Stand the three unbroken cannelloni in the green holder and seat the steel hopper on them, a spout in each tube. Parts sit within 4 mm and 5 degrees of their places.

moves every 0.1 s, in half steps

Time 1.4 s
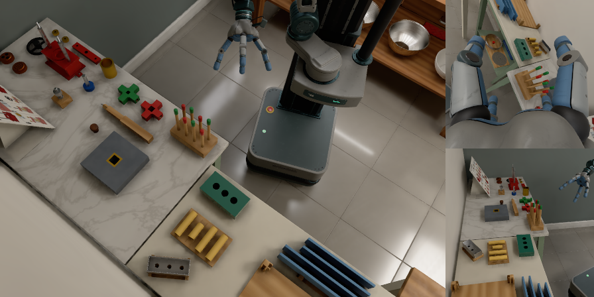C564 R532765463500550413400506504160t500407658i593500658m500593658r407500658e587711536

Rt500501500i499500500m500499500
Rt500508501i498500500m500498500
Rt500530507i481500506m500481506
Rt500535507i481500506m500481506
Rt500535503i481500505m500481505
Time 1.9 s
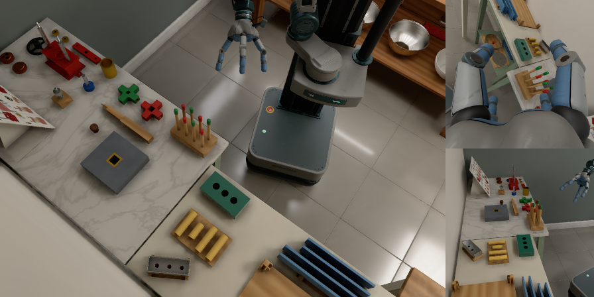C564 R532765463500550413400506504131t500431663i581500662m500581662r407500658e587711536

Rt500535498i480500503m500480503
Rt500531495i480500502m500480502
Rt500525494i480500501m500480501
Ri480500500m500480500
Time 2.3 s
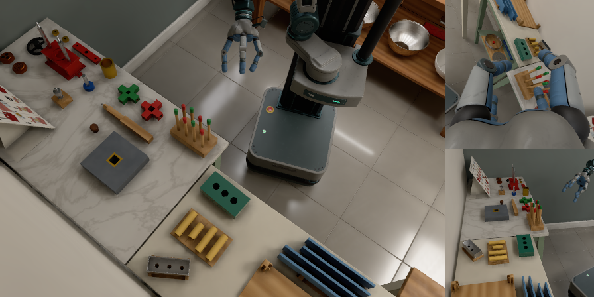C564 R532765463500550413400506504070t500470660i559500665m500559665r407500658e587711536

Ri480500499m500480499
Ri481500498m500481498
Ri481500497m500483497
Ri481500496m500488497
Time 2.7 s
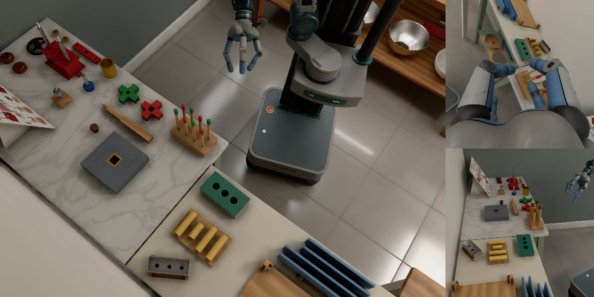C564 R532765463500550413400506504045t500475658i540500664m500540664r407500658e587711536

Ri481500495m500491497r501500500
Ri482500494m500493497r502500500
Ri482500493m500494497r519500506
Ri483500492m500495497r519500506
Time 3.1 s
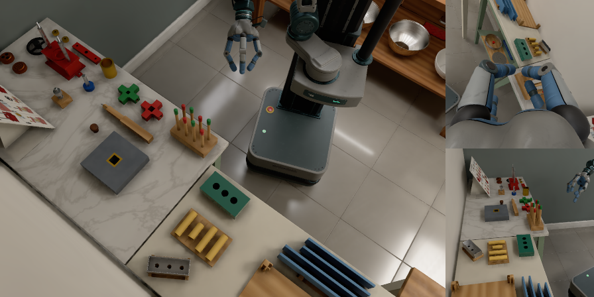C564 R532765463500550413400506504033t500475658i516500657m500528660r411500659e587711536

Ri483500491r519500505
Ri484500490r520500503
Ri485500489r520500502
Ri485500489r520500502
